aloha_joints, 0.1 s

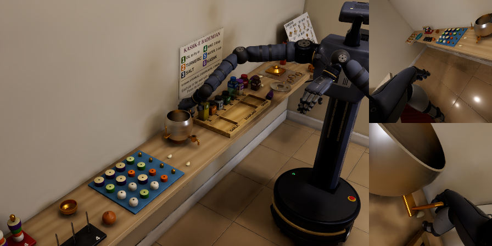R joints 75 64 -96 63 -130 67 -110, 534 -650 51, -25 -15 -96, 50 -86 0, 24, tips 15 20 124, 15 74 125, 6 43 74, -10 40 66, -22 39 59. L joints 86 18 -54 99 60 -101 45, 545 15 367, 0 0 -100, -93 37 0, 96, tips 15 12 123, 21 -106 124, 4 -106 125, -13 -107 122, -28 -104 102. Torso joints 677. Base. Camera 2032 474 1192, -68 -51 -53, -61 79 1
[1.493, 0.320, -0.940, 1.726, 1.044, -1.770, 0.786, 1.00, 0.015, 0.012, 0.123, 0.021, -0.106, 0.124, 0.004, -0.106, 0.125, -0.013, -0.107, 0.122, -0.028, -0.104, 0.102, 1.303, 1.110, -1.683, 1.092, -2.272, 1.176, -1.924, 0.25, 0.015, 0.020, 0.124, 0.015, 0.074, 0.125, 0.006, 0.043, 0.074, -0.010, 0.040, 0.066, -0.022, 0.039, 0.059, 0.677, 0.000, 0.000, 0.000]

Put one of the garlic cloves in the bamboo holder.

[1.493, 0.320, -0.940, 1.725, 1.044, -1.769, 0.786, 1.00, 0.015, 0.012, 0.123, 0.021, -0.106, 0.124, 0.004, -0.106, 0.125, -0.013, -0.107, 0.122, -0.028, -0.104, 0.102, 1.266, 1.087, -1.689, 1.059, -2.275, 1.139, -1.902, 0.25, 0.015, 0.019, 0.124, 0.015, 0.074, 0.125, 0.006, 0.044, 0.075, -0.010, 0.040, 0.066, -0.021, 0.039, 0.059, 0.677, 0.000, 0.000, 0.000]
